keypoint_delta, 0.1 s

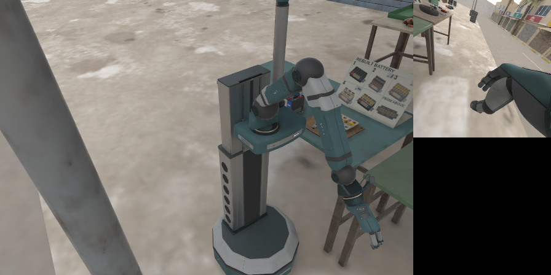R 479 919 585, 31 95 -2, 8 -5 -100, 38, tips 15 21 124, 21 73 125, 4 73 125. Base. Camera 1919, -5 61 79, 100 9 0

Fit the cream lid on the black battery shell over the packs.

R541501548488502513503503506t500500500i500500500m500500500 B500500500
